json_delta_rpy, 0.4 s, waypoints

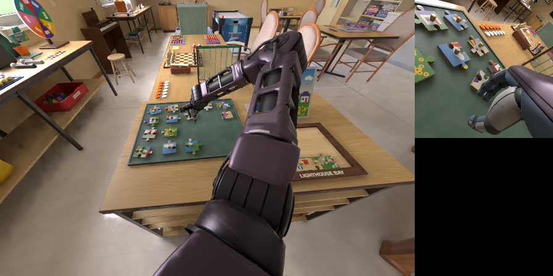R 415 -494 68, -1 -1 -100, 81 -59 0, 31, tips 12 18 105, 20 61 106, 5 61 105, -8 34 55, -18 33 50. Base. Head -60 48. Camera 90 -72 509, 33 -58 -74, -87 -50 0

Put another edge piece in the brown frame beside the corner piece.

{"arm": {"position": {"x": 116.2, "y": 10.4, "z": -2.5}, "rotation": {"roll": -0.2, "pitch": -0.1, "yaw": 27.6}, "grip": 0.40, "thumb": {"thumb_x": 0.1, "thumb_y": 0.1, "thumb_z": 0.0}, "index": {"index_x": 0.6, "index_y": 0.4, "index_z": 0.1}, "middle": {"middle_x": 0.0, "middle_y": 0.2, "middle_z": 0.0}, "ring": {"ring_x": -0.8, "ring_y": 0.1, "ring_z": 0.1}, "little": {"little_x": 0.2, "little_y": 0.0, "little_z": -0.2}}, "base": {"forward": 0.1, "left": -0.1, "turn_left": 0.0}}
